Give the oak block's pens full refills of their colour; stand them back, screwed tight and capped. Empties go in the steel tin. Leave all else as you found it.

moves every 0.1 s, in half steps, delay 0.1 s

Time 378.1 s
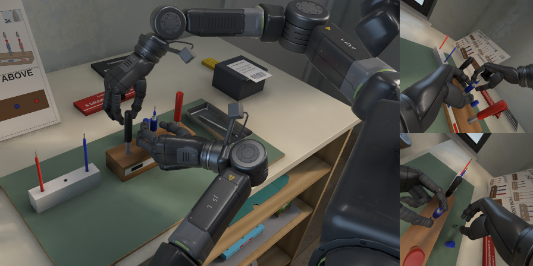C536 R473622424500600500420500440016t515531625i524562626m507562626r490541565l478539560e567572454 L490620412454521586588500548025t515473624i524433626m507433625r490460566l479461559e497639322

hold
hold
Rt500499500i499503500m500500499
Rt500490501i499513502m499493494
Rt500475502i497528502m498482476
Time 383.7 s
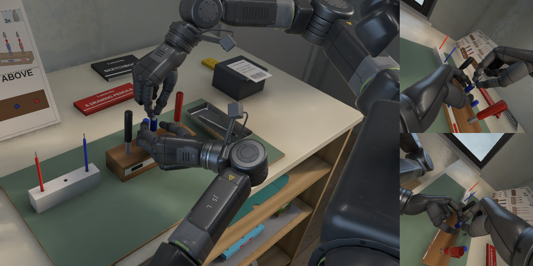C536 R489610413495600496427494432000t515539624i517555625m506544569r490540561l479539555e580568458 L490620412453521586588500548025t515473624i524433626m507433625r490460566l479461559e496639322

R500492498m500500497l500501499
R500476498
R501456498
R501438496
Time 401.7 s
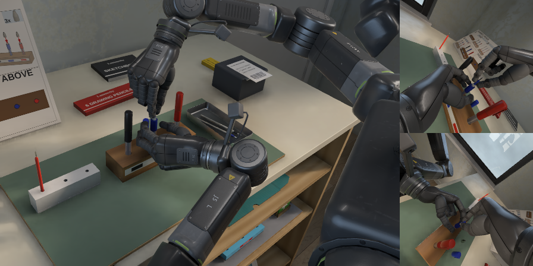C536 R489610413497600495454494412000t516539625i516555626m507544566r490541559l479540553e572576456 L490620412454521586588500548025t515473624i524433626m507433625r490460566l479461559e496639322

R500494498t500502500i500498500
R500480498t500499500i500501500
R498464499500502500500t500499500
R489456505500510500500t500498499i500502499
R475460515501522498500t500498500i499503500
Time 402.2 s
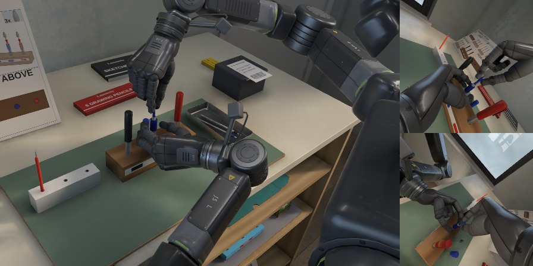C536 R488605413497600495453494412000t515537625i516556626m507544566r490541559l479540553e571575456 L490620412453521586588500548025t515473624i524433626m507433625r490460566l479461559e497639322

R451480533505540495500t500494500i499506500m500500501r500500501l500500501e483472490
R433502546507554494500t500494500m500500504r500499504l500500503e476474487
R437530545507550496500m500500505r500499504
R452548533506538499500m500500505r500499504l500500503
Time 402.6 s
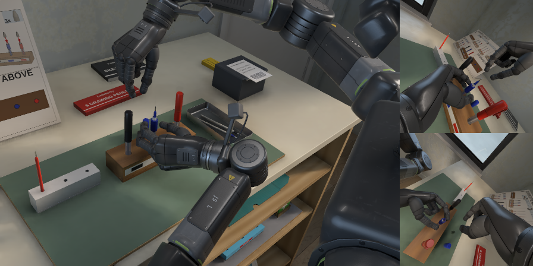C536 R478603420500600498429498429005t515532625i515562626m507544569r490541561l479540555e568570454 L490620412453521586588500548025t515473624i524433626m507433625r490460566l479461559e496640322

R475552517504522499500i500500499m499499503
R491542504m499500502r500500502l500500502
R500524498m500500502r500500502
hold
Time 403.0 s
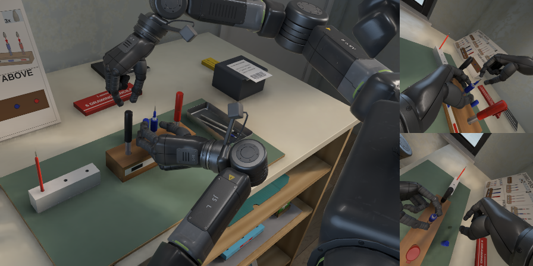C536 R473613424501600500420501440006t515531625i515562625m506543573r490540564l479540558e566572453 L490620412454521586588500548025t515473624i524433626m507433625r490460566l479461559e496640322

Rm500500501l500499501
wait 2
Rt500499500i500503501m500500501
Rt499490502i500513503m499501510
Rt499475502i503528503m498514535
Rt500464499i506535499m499537547
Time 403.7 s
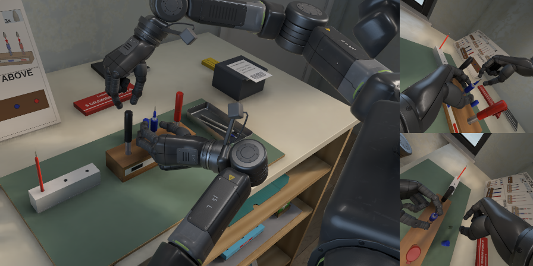C536 R473613424501600500420500439011t515529625i515566626m506543577r490540566l478539559e566573454 L490620412454521586588500548025t515473624i524433626m507433625r490460566l479461559e496640322

Rt501467496i506528496m499558538l500500501
Ri506517496m502545516
Rm502529502
Ri502506498
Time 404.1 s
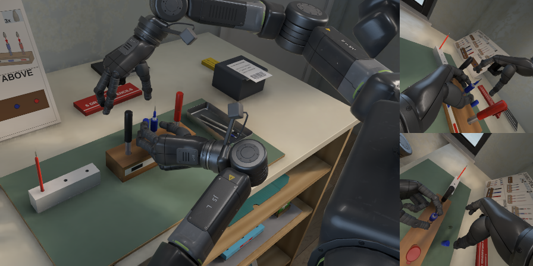C536 R473613424500600500420500439091t515491624i522600626m505595626r490540566l478539560e566573454 L490620412453521586588500548025t515473624i524433626m507433625r490460566l479461559e496640322

Rm500506500
Rt500508502i500498501m500496501
R501512498t500514501i500492501m500489500
R501528498t500517501i500487501m500488500
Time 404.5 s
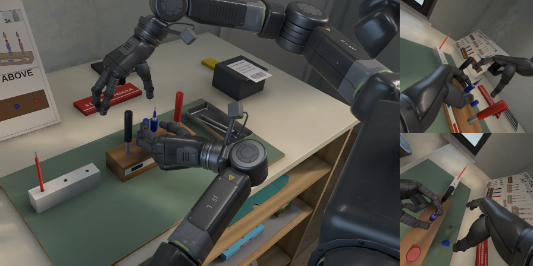C536 R473613424500600500420500439096t515490623i524605624m506605625r490540566l478539560e566573454 L490620412453521586588500548025t515473624i524433626m507433625r490460566l479461559e496640322

R501538498t500513500i500487500m500489500
R500536498t500512500i500489500m500488500e500512500
R500524498t500513500i500489500m500488500
Rt500512500i500488500m500488500
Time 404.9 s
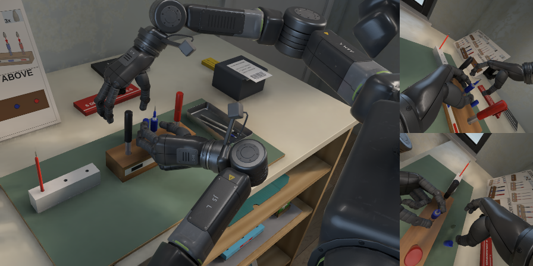C536 R473620424501600500420501439067t515508624i523590625m506590625r490540566l478539560e566576454 L490620412454521586588500548025t515473624i524433626m507433625r490460566l479461559e497639322

Rt500510500i500489500m500488500
Rt500509500i500488500m500488500
Rt500508500i500488500m500488500
Rt500509500i500488500m500489500
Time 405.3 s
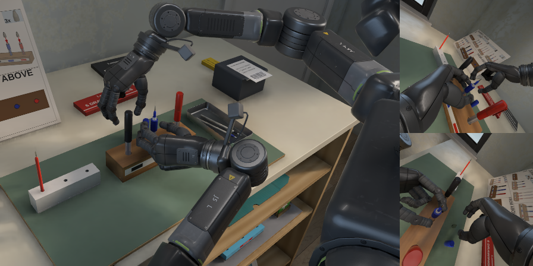C536 R473622424501600500420500439038t515521624i523575626m506574625r490540566l478539560e566576454 L490620412454521586588500548025t515473624i524433626m507433625r490460566l479461559e497639322

Rt500501500i500498500m500498500l501500499
Rt500505499i500497499m500497499r500501498l501500497
Rt500502500i500497500m500498500r499500500l501500500
Rt500502500i500497500m500498500
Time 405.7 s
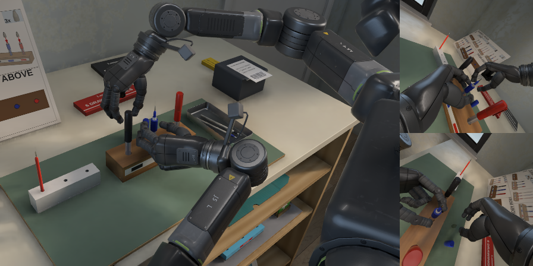C536 R473621424500600500420500439024t515527624i524567625m506566625r490540565l479539559e566576454 L490620412453521586588500548025t515473624i524433626m507433625r490460566l479461559e497639322

Rt500503499i500497499m500497499r500500499l500500499
Rt500499500i500499500m500499500r500500501l500500501
Rt500503499i500498499m500498499r500501500l500500499
Rt500504500i500498500m500498500r500501498l500501498
Rt500499500i500501500m500501500r500500501l500500501
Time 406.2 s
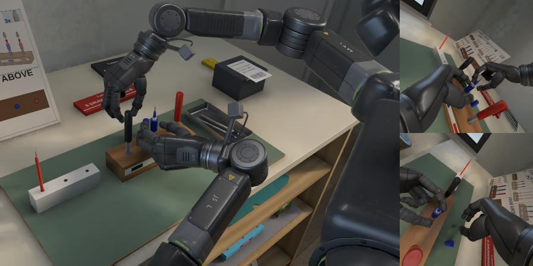C536 R473621424500600500420500439016t515531624i523562625m506562625r490540565l479539559e566576454 L490620412454521586588500548025t515473624i524433626m507433625r490460566l479461559e497639322

R501504496t500502500i500499500m500499500r500500501l500500501 Lt500495500i500506500m500505500
R501516496t499498501i500501501m500501501 L501498496e490492502
R501532496t500499501 L500498494t500495500i500506500m500505500e486490503
R501544498 Lt500495500i500506500m500505500
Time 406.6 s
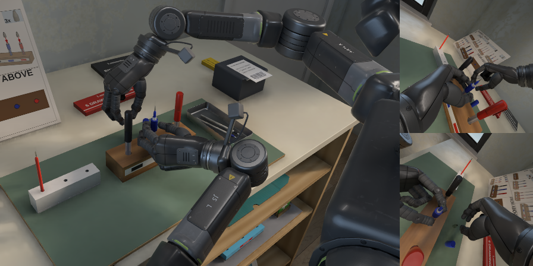C536 R473624424500600500420500439015t515532624i524562625m506562625r490541566l478539559e566577454 L490620411453521586588500548016t515469624i524438626m507437625r490460566l479461559e496639322

R503548497500498502500 Lt500496500i500506500m500505500
R503544497 Lt501500500i500507500m500506500
R501536496 Lt501496499i499503499m499502499
R501528496 Lt501487496i498505497m499504497r500500498l500500498
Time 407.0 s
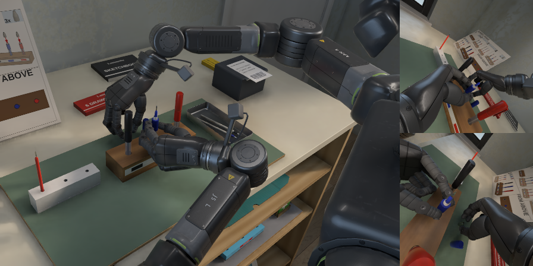C536 R473634424500600500421500439017t515531625i524562626m506563626r490541566l478539559e567582454 L490620411454521586588500548011t515469625i525443627m507442626r490460566l479461559e495638322

R501518498 Lt502479493i498507496m499506496r500500497
Lt502479492i498509496m500507496l501500497
Lt502481493m500508496r500500497
Lr500500497l501499497
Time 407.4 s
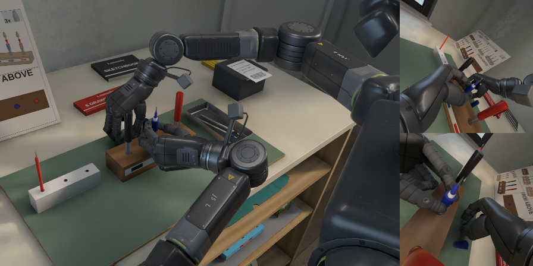C536 R473637424500600500421500439017t515531625i524562626m506563626r490541566l478539559e567584454 L490620411454521586588500548008t515465624i524443625m506441625r491460563l479461557e495638322

hold
Lt502482494r499500497l500500498
Ll500500498
Lr500499497l500500498
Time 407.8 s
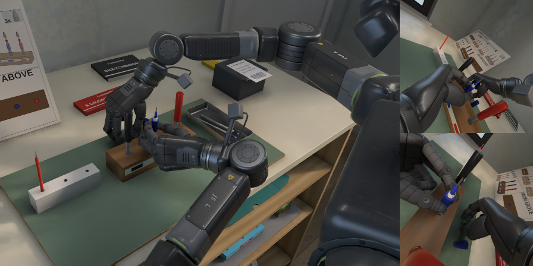C536 R473637424500600500421500439017t515531625i524562626m506563626r490541566l478539559e567584454 L490620411454521586588499548008t515465624i524443625m507441625r490460559l479460554e495638322

hold
Lm499508497r500499498l500499498
hold
Rt500503500i500497500m500497500
Rt500506500i500494500m500494500 Lr499498499l500499499
Ri500494500
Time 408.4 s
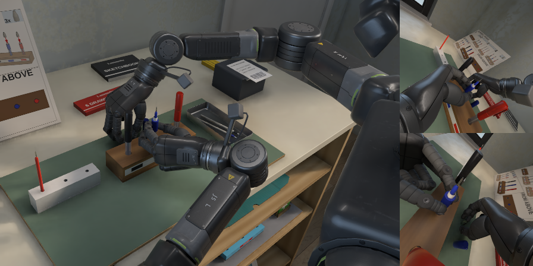C536 R473637424500600500421500439016t515531625i524562626m506562626r490541566l478539559e567584454 L490620411454521586588500548008t515465624i524443625m506441625r490459557l479459551e495638322

Rt500506500i500493500m500494500
Rt500505500i500493500m500494500
Rt500502499i500498499m500499499
Rt500507497i499497498m500498498r500500499
